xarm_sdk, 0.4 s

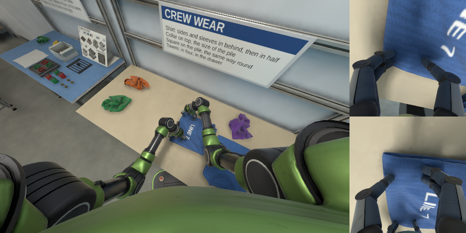R 570 -171 833, 0 0 -100, -42 -91 0, 56, tips 0 -37 146, 12 36 147, -12 36 146. L 393 -54 834, 0 0 -100, -32 -95 0, 56, tips 0 37 145, 12 -36 146, -12 -36 146. Base. Head -6 60. Camera 100 -7 1693, 49 -5 -87, -10 -100 0
right.set_servo_cartesian([569.6, -170.7, 833.1, -179.9, 0.0, -24.9])
right.set_gripper_position(379)
right.move_thumb(0.0, -37.3, 145.5)
right.move_index(11.5, 36.2, 146.6)
right.move_middle(-11.5, 36.0, 146.3)
left.set_servo_cartesian([393.4, -54.5, 833.6, -179.9, 0.2, -18.7])
left.set_gripper_position(381)
left.move_thumb(0.0, 37.4, 145.2)
left.move_index(11.5, -36.2, 146.3)
left.move_middle(-11.5, -36.2, 146.3)
base.move(0.0, 0.0, 0.0)
head.move(-5.7, 60.3)

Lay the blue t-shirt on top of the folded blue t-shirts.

right.set_servo_cartesian([569.7, -170.9, 828.1, -180.3, -0.1, -24.9])
right.set_gripper_position(383)
right.move_thumb(0.0, -37.5, 145.5)
right.move_index(11.5, 36.4, 146.7)
right.move_middle(-11.5, 36.4, 146.3)
left.set_servo_cartesian([393.5, -54.8, 828.5, -179.9, 0.1, -18.7])
left.set_gripper_position(385)
left.move_thumb(0.0, 37.7, 145.3)
left.move_index(11.5, -36.6, 146.3)
left.move_middle(-11.5, -36.5, 146.3)
base.move(-0.1, -0.1, 0.0)
head.move(-5.8, 60.3)
